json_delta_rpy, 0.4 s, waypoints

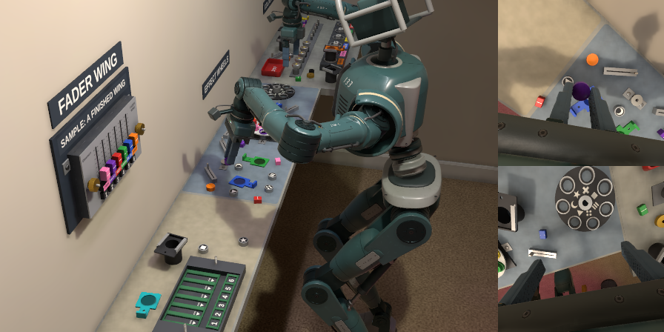R 363 -378 1018, -1 0 -100, -13 -99 0, 110. L 417 276 974, 24 12 -96, 45 -90 -1, 24. Base. Camera 6 1742 1885, 20 -83 -53, -97 -23 0

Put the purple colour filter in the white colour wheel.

{"right": {"position": {"x": 0.2, "y": 0.0, "z": 0.0}}, "left": {"position": {"x": -14.9, "y": -150.5, "z": -0.6}, "rotation": {"roll": 0.0, "pitch": 0.3, "yaw": -12.9}, "grip": 0.13}, "base": {"forward": -0.1, "left": 0.0, "turn_left": 0.0}}
